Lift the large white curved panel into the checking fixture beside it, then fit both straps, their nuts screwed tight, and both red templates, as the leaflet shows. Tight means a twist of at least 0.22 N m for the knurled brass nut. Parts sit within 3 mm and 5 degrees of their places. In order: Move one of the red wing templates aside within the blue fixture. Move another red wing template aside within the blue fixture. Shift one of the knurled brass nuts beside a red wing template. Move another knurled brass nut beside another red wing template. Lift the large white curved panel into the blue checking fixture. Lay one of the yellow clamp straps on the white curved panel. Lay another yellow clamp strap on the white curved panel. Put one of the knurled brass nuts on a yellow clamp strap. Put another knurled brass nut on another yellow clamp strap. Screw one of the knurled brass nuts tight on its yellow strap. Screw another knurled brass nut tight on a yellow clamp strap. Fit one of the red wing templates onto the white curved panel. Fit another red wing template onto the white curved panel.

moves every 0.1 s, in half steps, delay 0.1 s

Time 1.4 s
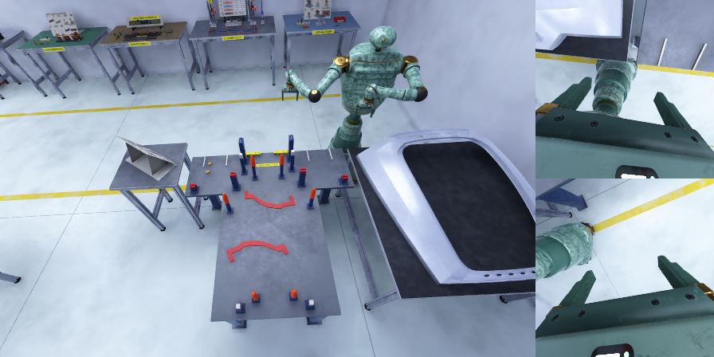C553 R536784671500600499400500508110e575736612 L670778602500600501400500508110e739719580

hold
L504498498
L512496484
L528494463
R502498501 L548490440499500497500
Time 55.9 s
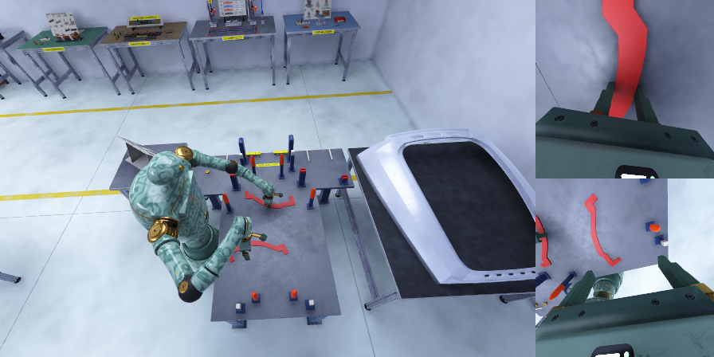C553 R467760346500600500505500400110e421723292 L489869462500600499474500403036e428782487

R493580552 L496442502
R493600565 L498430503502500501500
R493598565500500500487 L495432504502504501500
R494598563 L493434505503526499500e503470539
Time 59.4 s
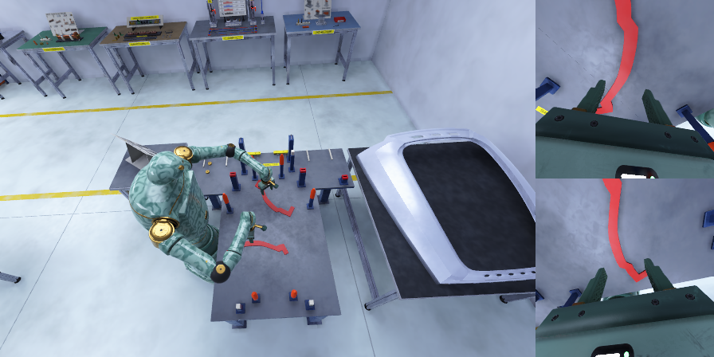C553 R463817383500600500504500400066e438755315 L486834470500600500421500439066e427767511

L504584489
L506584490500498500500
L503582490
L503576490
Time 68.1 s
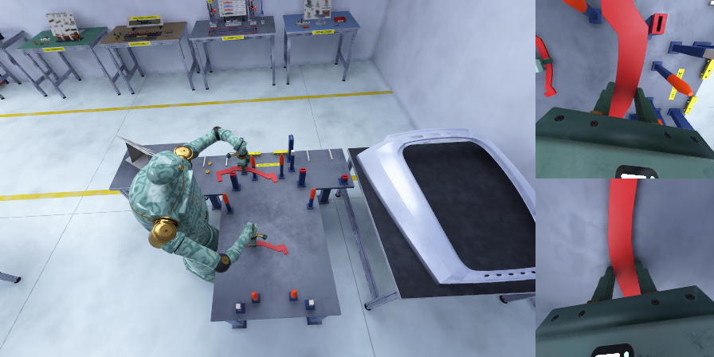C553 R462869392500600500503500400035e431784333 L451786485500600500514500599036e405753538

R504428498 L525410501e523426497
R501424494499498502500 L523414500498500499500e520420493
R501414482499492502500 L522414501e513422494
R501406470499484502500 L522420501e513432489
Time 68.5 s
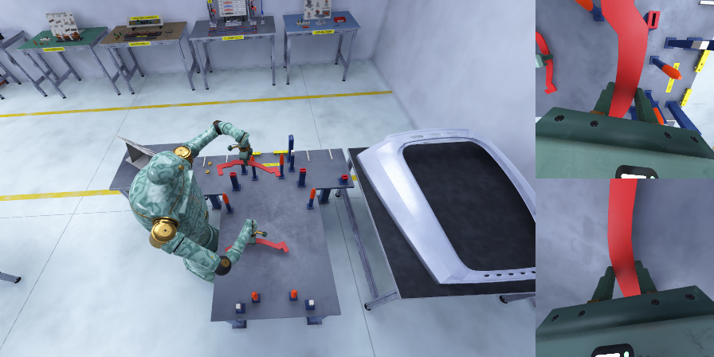C553 R462852390500600500505500400035e435775326 L457767485500600500515500599036e410735536

R504400461500480500500 L513446501e507456492
R504396454500478500500 Le502480497
R505394452498478499500
R505396452497478501500
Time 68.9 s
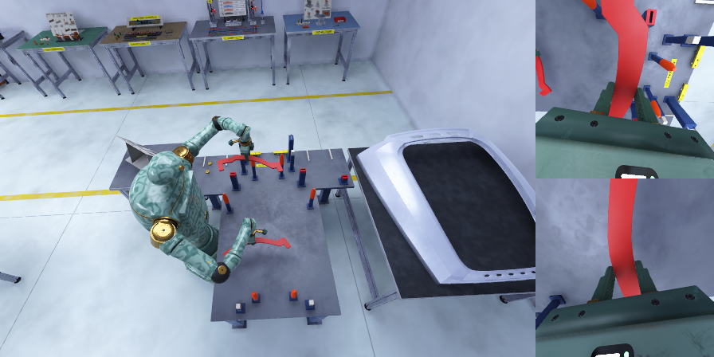C553 R463834382500600501518501402035e435767317 L459760485500600500515500599036e411729535

R506394450499478502500 L500496500
R504394449500480500500
R503396451500480500500
R503394451500478500500
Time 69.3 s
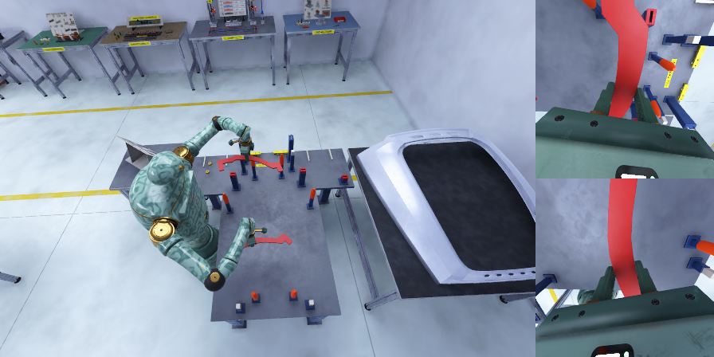C553 R464813372500600500533500406035e434754307 L459760486500600500515500599036e411729535

R505394452500478500500
R503394451498478499500
R503394451498478499500
R503394451500478500500
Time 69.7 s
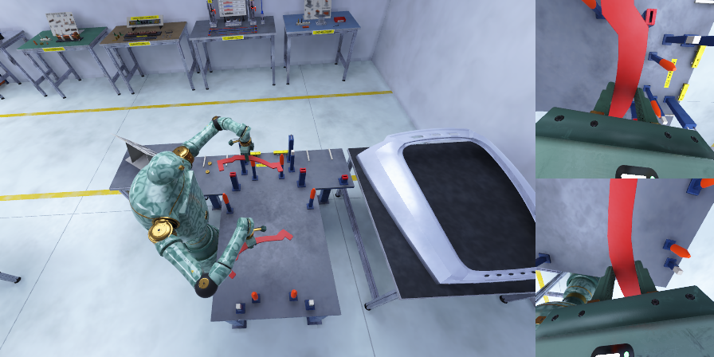C553 R464792361499600500549500413035e430742299 L459760486500600500515500599036e411729535

R503394451500478500500
R503394451500480500500
R506394450499480497500
R504400454499480497500
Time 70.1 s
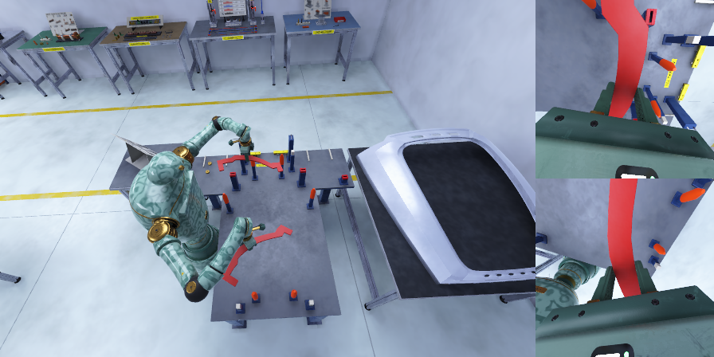C553 R465771351499600500562501421035e424731293 L459760486500600500515500599036e411729535

R501436470501486498500
R500472488
hold
R500496500498500499500
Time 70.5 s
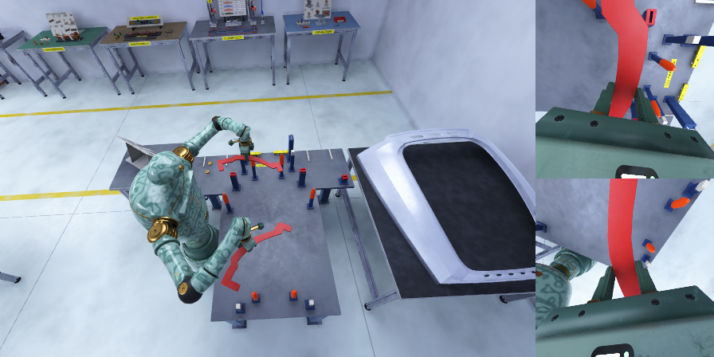C553 R466760346500600500568501427035e421725291 L459760486500600500515500599036e411729535

hold
B498499499
B494498497
B489497495
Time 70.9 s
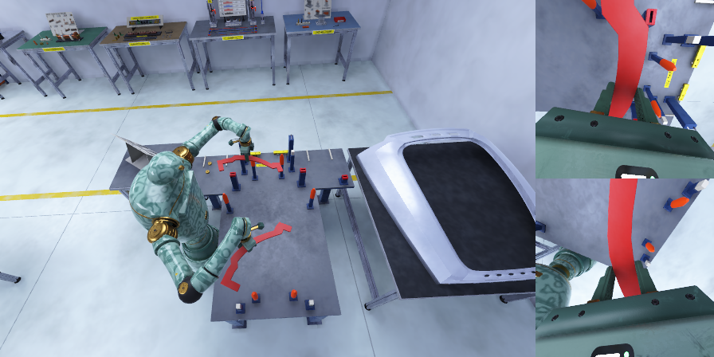C553 R465761346499600500568500426035e421724291 L459760485500600500515500599036e411729535

B485496493
B481495491
B476494488
B471493486
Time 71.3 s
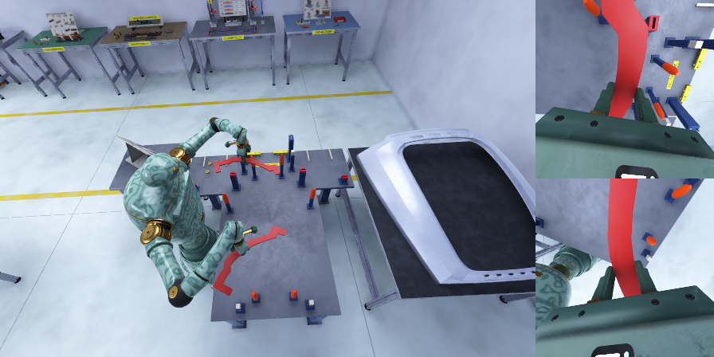C553 R457760341500600500566500425035e412724288 L454760481500600500517500599036e408729532

B467492484
B463490482
B459489480
B456489479
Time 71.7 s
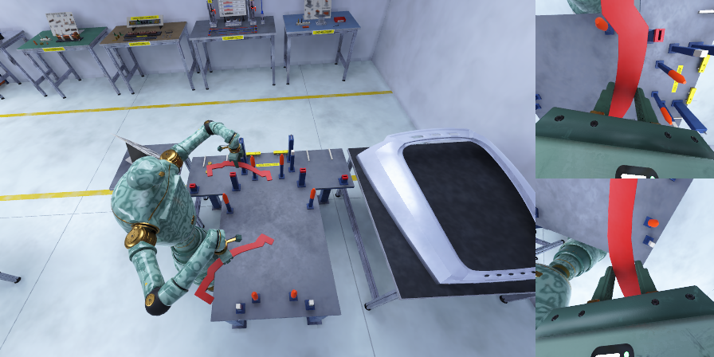C553 R439760332500600500562500422035e393724282 L443760472500600500522500598036e400729525

B452488477
B448487475
B445487474
B442486472
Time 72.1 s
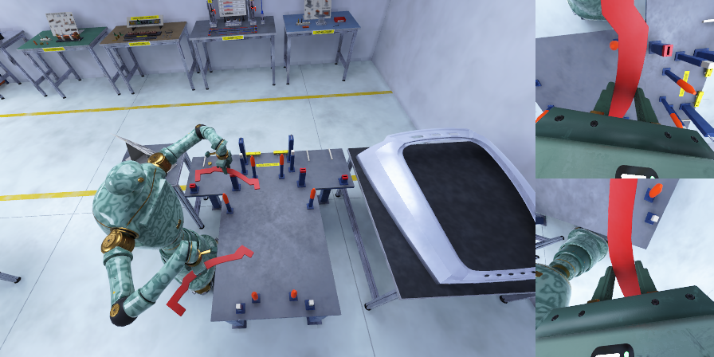C553 R413760320499600500557500418035e365724274 L426760460500600500529500596036e388729517

B439485471
B436484470
L496496500 B434484468
B432484467
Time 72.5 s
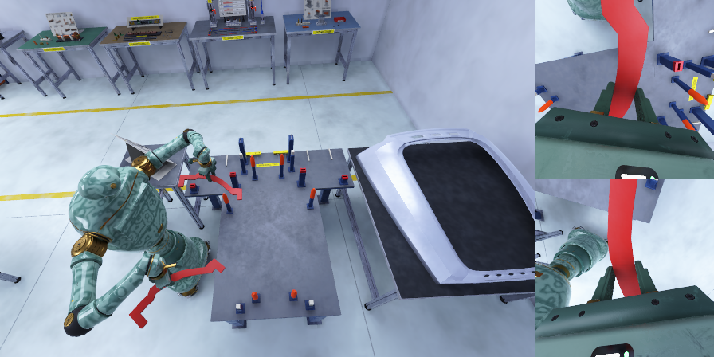C553 R379760309500600500549500413035e328724267 L404760446500600500537500593036e371729507

R499496502 B429483466
B428483466
B427482465
B426482465
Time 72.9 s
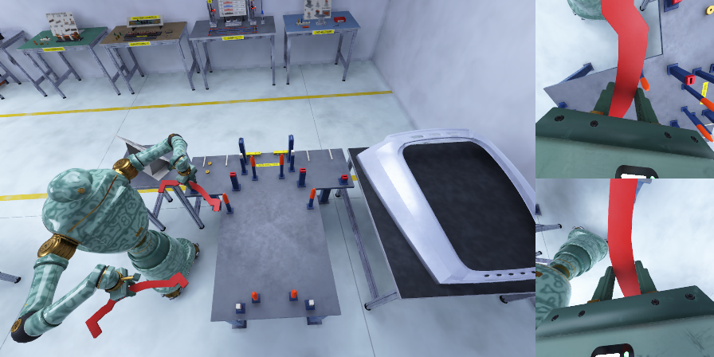C553 R339760299500600500540500409035e285724262 L378760433500600500546500589036e351729497

B426482464
B424482464
B424482464
B424482463
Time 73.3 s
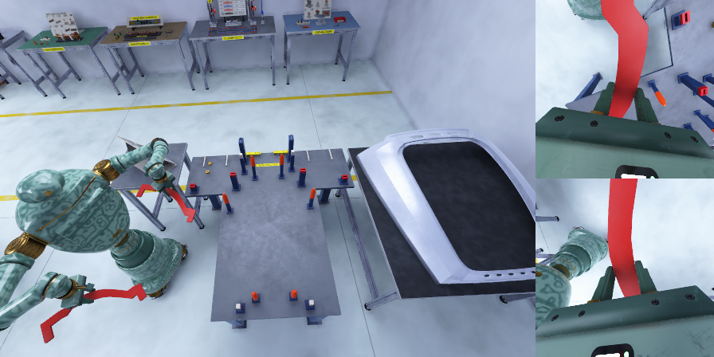C553 R296760293500600500531500405035e238724262 L349760422500600500555500584036e329729488

B424482463
B425482465
B425482465
B428483465
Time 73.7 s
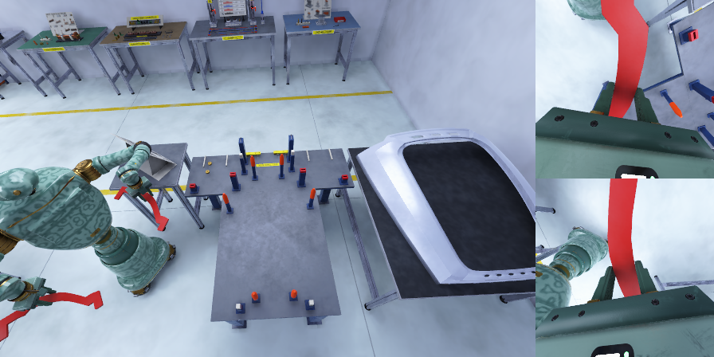C553 R252760291500600500520500402035e191724267 L318760415500600500563500577036e306729482

B428483465
B430483467
B432483468
B435484468
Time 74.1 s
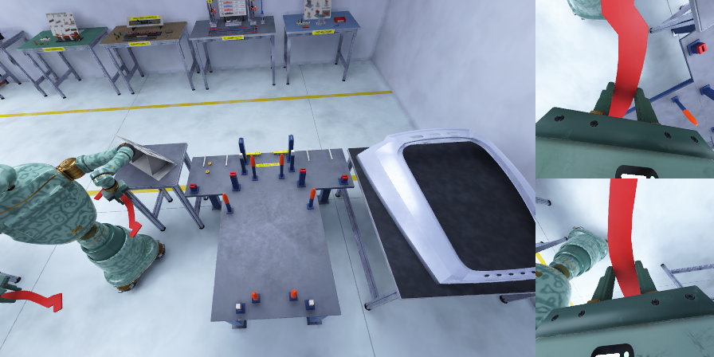C553 R211760295500600500510500401035e148724276 L289760410500600500571500571036e283729479

B437485469
B439485471
B442486473
B445487474
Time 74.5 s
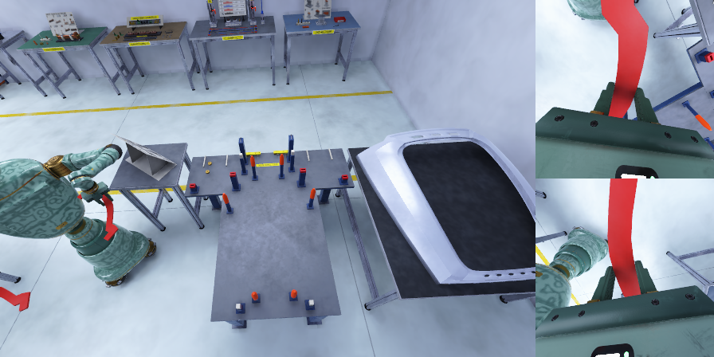C553 R175760301500600500502500400035e109724288 L263760409500600500577500564036e263729478

B448487475
B452488477
B456489479
B460490480
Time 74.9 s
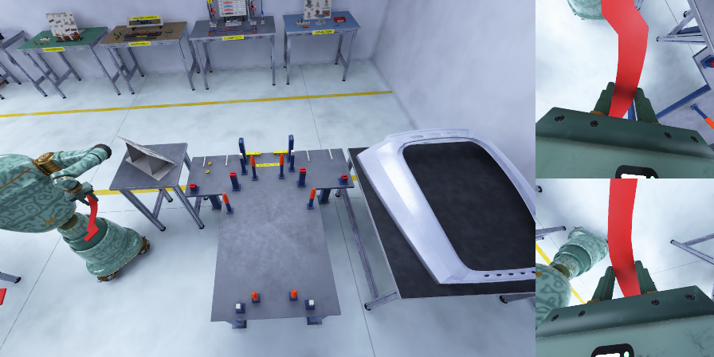C553 R146760308500600500495500400035e080724301 L242760410500600500581500558036e246729478

B464490482
B468491485
B471493487
B476494488
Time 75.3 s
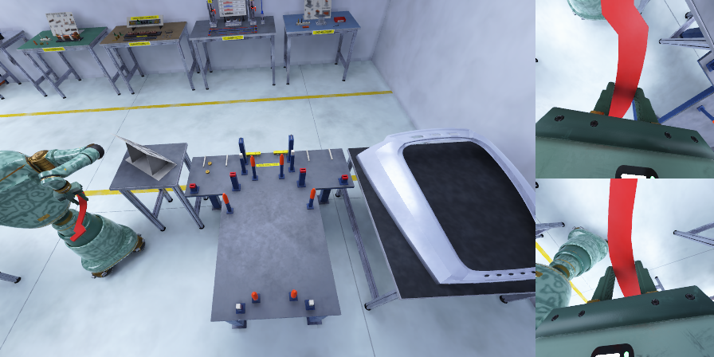C553 R127760314500600500490500401035e059724311 L227760411500600500584500554036e234729479

B481495491
B485496493
B490497495
B494498497
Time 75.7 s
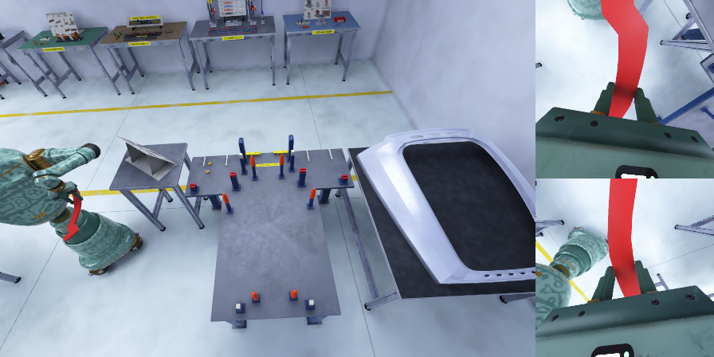C553 R117760318500600500487500401035e047724317 L220760412500600500585500552036e228729480

hold
B498502500
B497504500
B494506499
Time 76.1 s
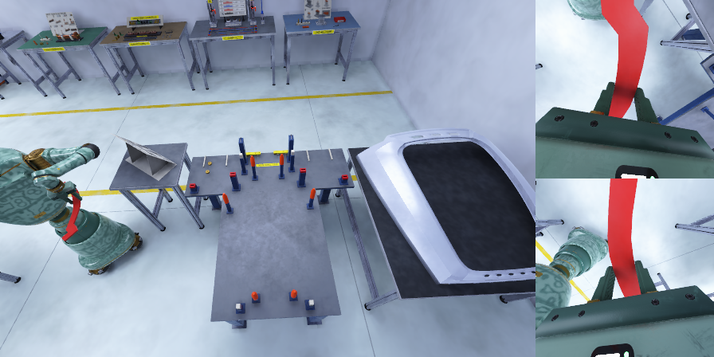C553 R116761318500600500487500401035e045724318 L219760412500600500586500552036e227729481

B492507499
B489509498
B487511498
B485514498
